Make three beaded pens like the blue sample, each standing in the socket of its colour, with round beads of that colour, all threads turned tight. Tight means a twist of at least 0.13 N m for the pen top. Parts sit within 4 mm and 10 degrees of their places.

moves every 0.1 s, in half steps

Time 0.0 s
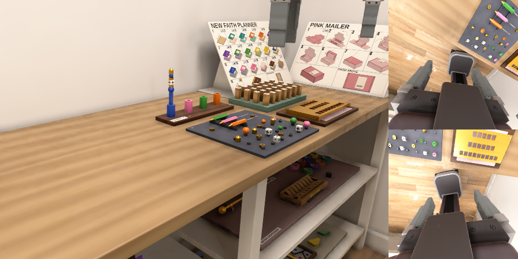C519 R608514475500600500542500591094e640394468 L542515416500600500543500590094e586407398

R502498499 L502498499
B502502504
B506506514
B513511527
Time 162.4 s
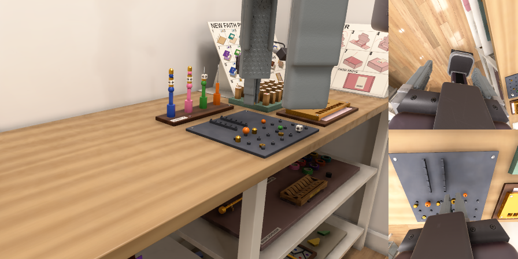C519 R538559480500600500556500583012e548433472 L517515317500600499485501599094e568412326

R444446565
R444446565
R445444564
R444444565
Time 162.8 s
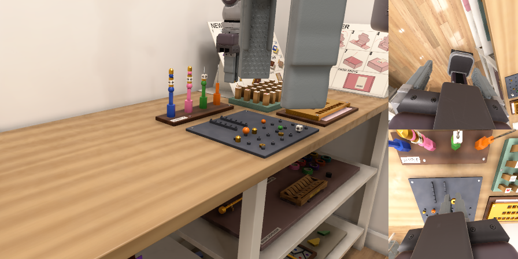C519 R527549493500600500556500583012e550428474 L517515317500600499485501599094e568412326

R444446565
R442452564
R441462562
R450474552
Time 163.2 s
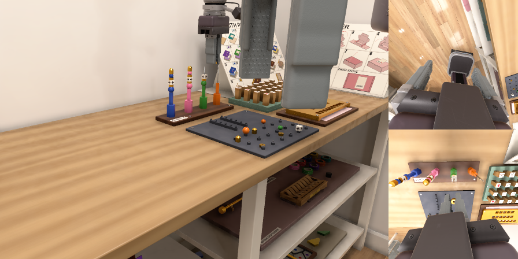C519 R512538509501600499556500583012e549431477 L517515317500600499485501599094e568412326

R465484536
R480492519
R492496506
hold
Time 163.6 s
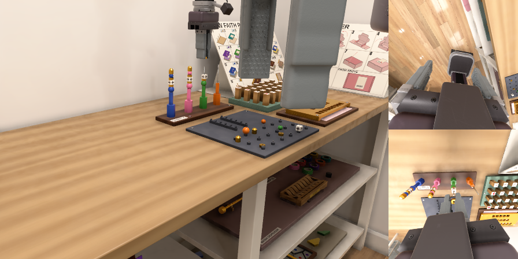C519 R506536514501600499556500583012e547435478 L517515317500600499485501599094e568412326

hold
hold
R503512500
R503526500
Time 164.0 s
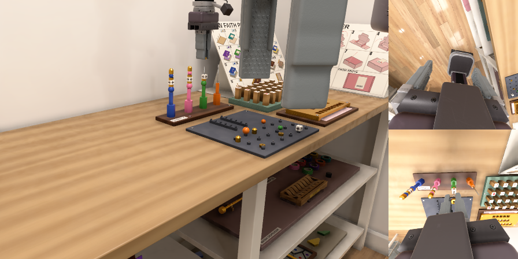C519 R506537514500600500556500583012e547436479 L517515317500600499485501599094e568412326

R504526498
R504520498
R501514499
R503516497
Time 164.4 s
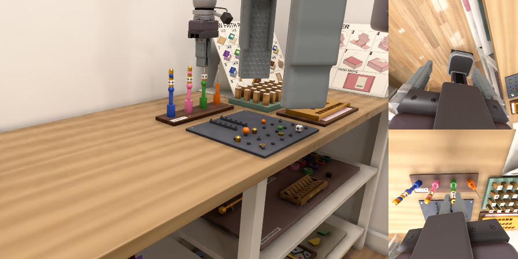C519 R507542514500600500556500583012e546440479 L517515317500600499485501599094e568412326

R504524498
R503528500
R503518500
hold
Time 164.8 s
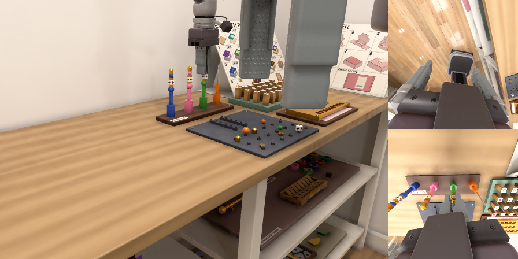C519 R507548514501600500556500583012e546444480 L517515317500600499485501599094e568412326

hold
hold
R501496499500500500508
hold
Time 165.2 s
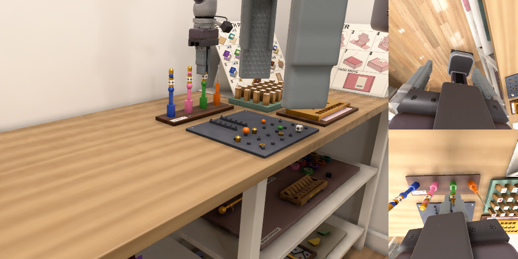C519 R507548514500600500556500583012e546444480 L517515317500600499485501599094e568412326

hold
hold
hold
hold
R516496488
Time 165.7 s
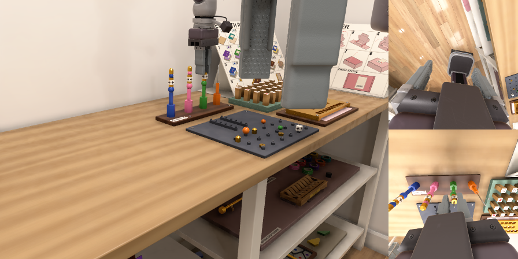C519 R507548515501600500556500583020e546444480 L517515317500600499485501599094e568412326

R536494476
R552496463500494500500
R560502455500486500500
R560512449500474500500
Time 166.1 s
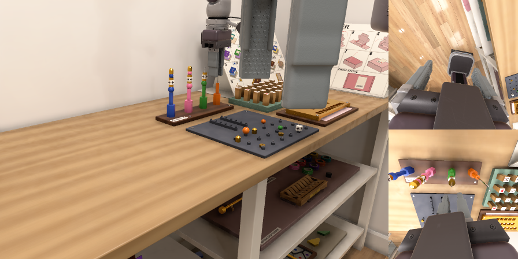C519 R518548506500600500550500587020e549435479 L517515317500600499485501599094e568412326

R556520451500466500500
R553524451499464499500
R553524451499464499500
R554524449500462500500
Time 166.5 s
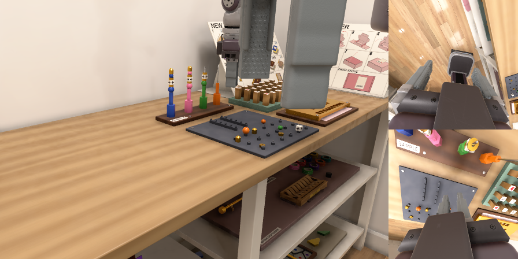C519 R529554496500600500524500597020e551433477 L517515317500600499485501599094e568412326

R556524451500462500500
R556524451500462500500
R553522451500462500500
R553522451500462500500
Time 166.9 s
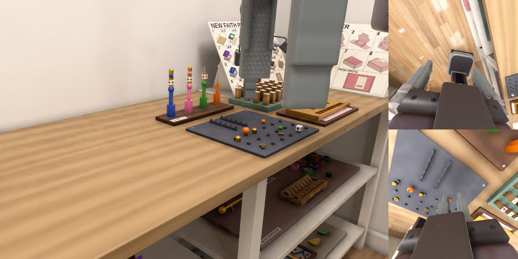C519 R541560485500600500495500600020e552433476 L517515317500600499485501599094e568412326

R554524449500462500500
R554524449500464500500
R554524449500464500500
R551524452500464500500
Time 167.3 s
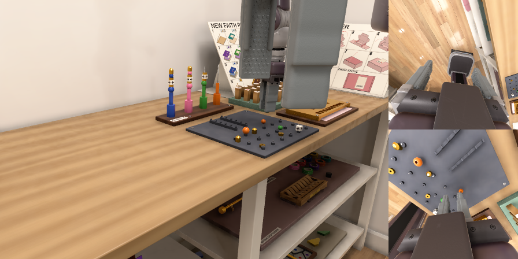C519 R551565476500600500471500596020e552437475 L517515317500600499485501599094e568412326

R547520457500468500500
R535514467500476500500
R524510479500484500500
R514504488
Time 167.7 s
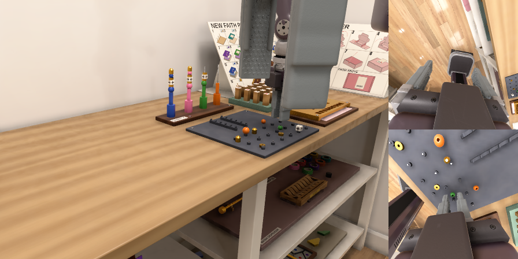C519 R559569468500600500452500588020e553442475 L517515317500600499485501599094e568412326

hold
R501498499500500500500
hold
R503500500
R503508500
R503516500
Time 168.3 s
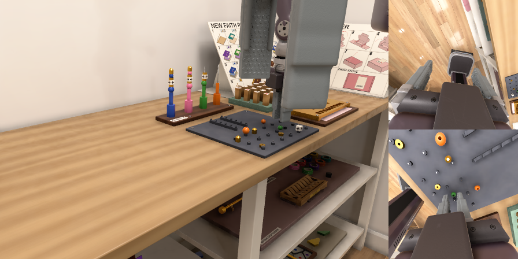C519 R559569468500600500452500588020e552443475 L517515317500600499485501599094e568412326

R503520500
R500520500
R501518499
R501514499
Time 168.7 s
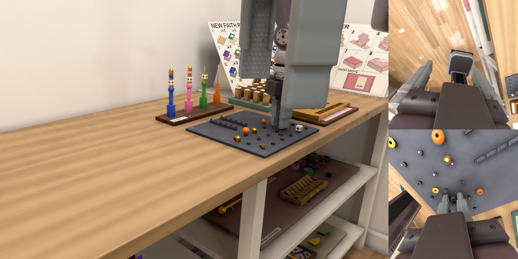C519 R559574469500600500452500588020e552447475 L517515317500600499485501599094e568412326

R503508500
hold
R501498499
hold
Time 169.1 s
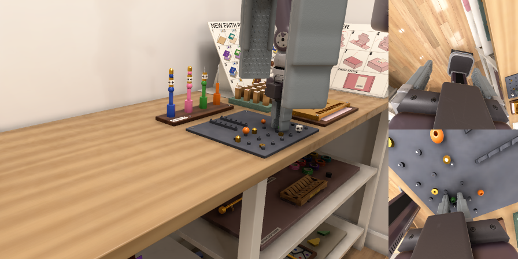C519 R559575469500600500452500588020e552449476 L517515317500600499485501599094e568412326

R501498499500500500489
hold
hold
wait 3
R503482500
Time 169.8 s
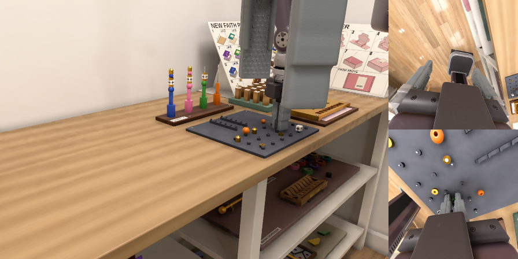C519 R559575469500600500452500588011e551449476 L517515317500600499485501599094e568412326

R500462500
R488444511500504500500
R473436524500510500500
R452440541500518500500
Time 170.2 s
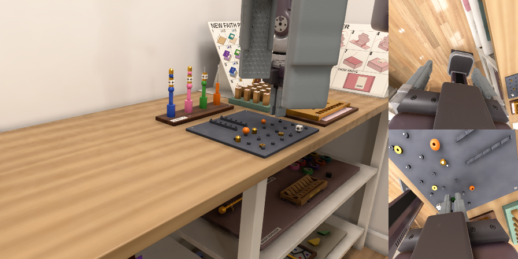C519 R556565471500600500455500590011e553437474 L517515317500600499485501599094e568412326

R439450553500524500500
R432456560500526500500
R431458561500526500500
R432458560500526500500e489478506 Le500502500
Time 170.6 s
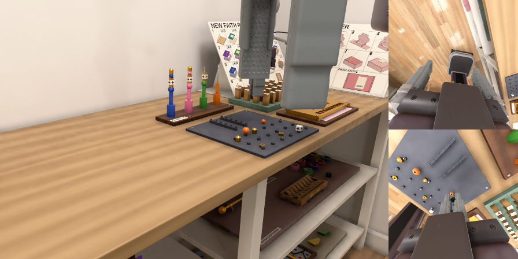C519 R543556482500600500471500596011e553429473 L517515317500600499485501599094e568412326

R432458557500526500500
R431458559500526500500
R429456560500526500500
R431456561501526501500
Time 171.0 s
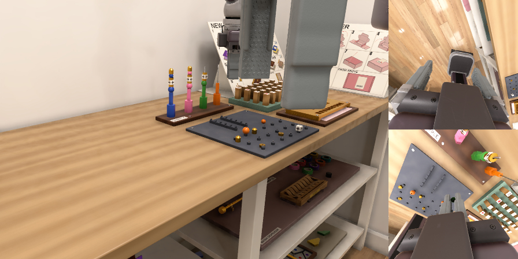C519 R526546497501600500493500600011e551427475 L517515317500600499485501599094e568412326

R434460559501526501500
R436468558501518501500
R440474554501508501500
R455482543
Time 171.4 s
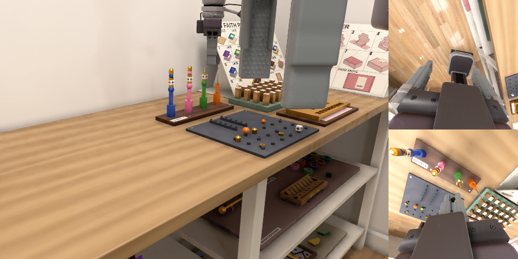C519 R511539510500600500506500600011e548432477 L517515317500600499485501599094e568412326

R472488528
R488494513
hold
R503498497
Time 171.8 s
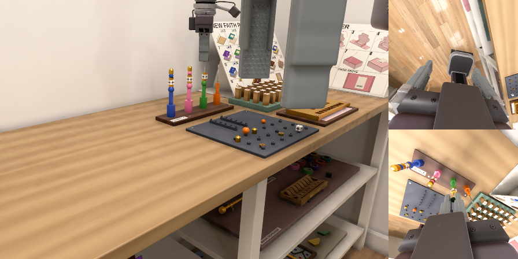C519 R507538514500600500506500600011e547435478 L517515317500600499485501599094e568412326

hold
hold
R504508498
R506516500
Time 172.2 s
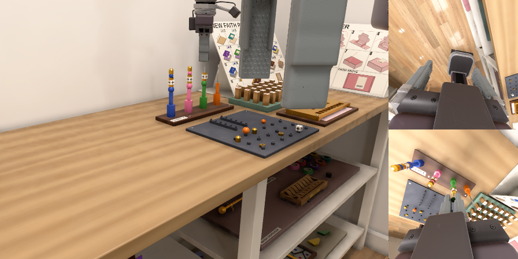C519 R507538514500600500506500600011e547435478 L517515317500600499485501599094e568412326

R506516500
R503510500
R501510499
R501512499
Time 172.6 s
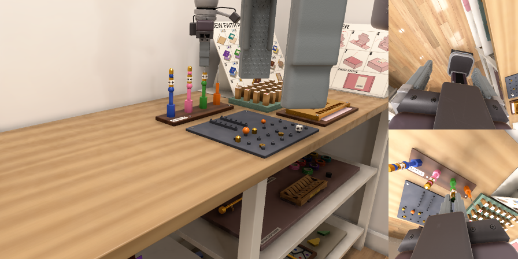C519 R508542514500600500506500600011e547438479 L517515317500600499485501599094e568412326

R501518499
R501520499
hold
R501500499
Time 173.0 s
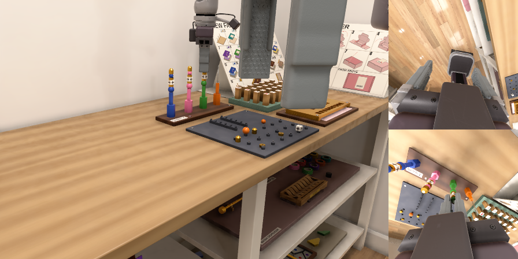C519 R507546514500600500506500600011e546441480 L517515317500600499485501599094e568412326

hold
hold
R503498497500500500508
hold
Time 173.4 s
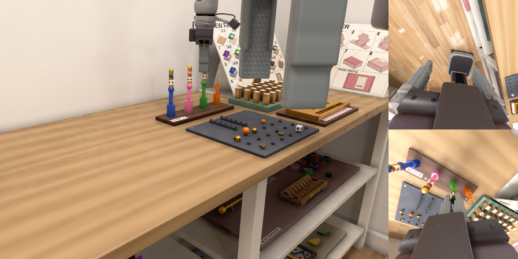C519 R507546514500600500506500600013e546441480 L517515317500600499485501599094e568412326

hold
hold
hold
hold
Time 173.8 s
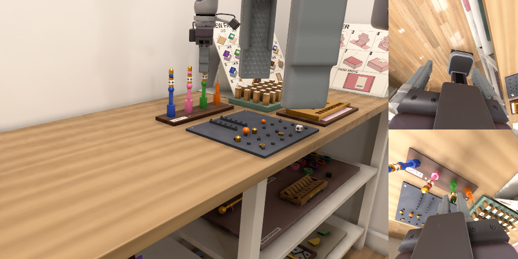C519 R507546513500600500506500600019e546441480 L517515317500600499485501599094e568412326

R520494499
R538494497
R552498485500494500500
R557502473500486500500
